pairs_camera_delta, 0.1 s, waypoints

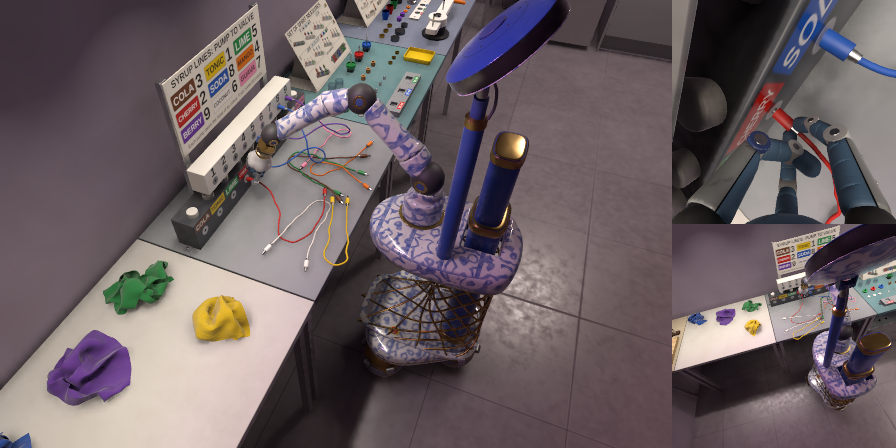R -315 -177 1849, -40 49 78, 85 52 11, 27, tips 0 28 101, 8 16 147, -11 15 147. Base. Camera 2169, -1 -67 -74

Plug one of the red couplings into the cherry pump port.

position x=-9 y=-5 z=+1 rotation rx=+0.0 ry=-0.6 rz=+0.4 grip=-15 thumb thumb_x=+0 thumb_y=+0 thumb_z=-1 index index_x=-8 index_y=-13 index_z=-6 middle middle_x=+10 middle_y=-10 middle_z=-5 | base forward=+1 left=+0 turn_left=+0.0
